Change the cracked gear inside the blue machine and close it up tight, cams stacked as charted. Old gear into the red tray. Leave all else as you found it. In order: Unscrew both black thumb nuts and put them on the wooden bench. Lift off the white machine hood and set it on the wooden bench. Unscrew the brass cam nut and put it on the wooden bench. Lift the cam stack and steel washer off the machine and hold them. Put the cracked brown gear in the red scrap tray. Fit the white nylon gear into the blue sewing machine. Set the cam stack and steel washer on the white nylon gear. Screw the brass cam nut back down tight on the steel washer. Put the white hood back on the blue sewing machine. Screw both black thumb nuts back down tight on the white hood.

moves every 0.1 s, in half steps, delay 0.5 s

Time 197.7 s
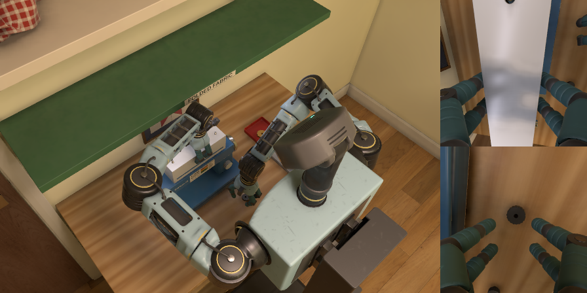C554 R522827425493600504582508444042t519471631i519529631m481529631r481471631e576731464 L479779443490599512564516425053t519534631i519465631m481465631r481535631e454711367

L517452425487440500500t500501500m500498500
L521488392480408499500
L526518367474384494500
L526538359472372489500e470504458
L525556363473368485500
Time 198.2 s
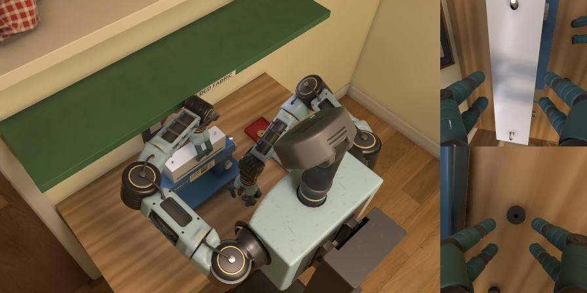C554 R522827425493600504582508444042t519471631i519529631m481529631r481471631e576731464 L479771442489599512566516427070t519543631i519457631m481457631r481543631e454708367

L523574375477364483500
L521594395483362486500
L519610416491360489500
L518626439494362495500e472550453
L516638456497364497500
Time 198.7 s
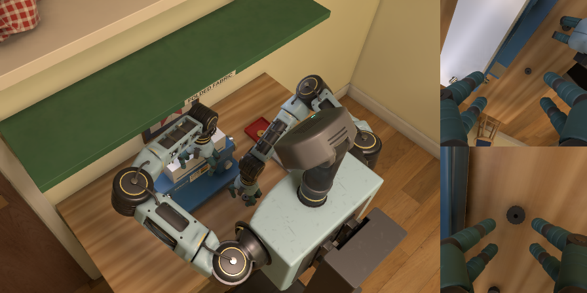C554 R523827425493600504582508444042t519471631i519529631m481529631r481471631e576731464 L484770419492599491598506483071t519544631i519456631m481456631r481544631e450704360

L516648466498366499500
L515648473500370500500
L514636475500380500500
L513616479502396501500
L510590485502428501500
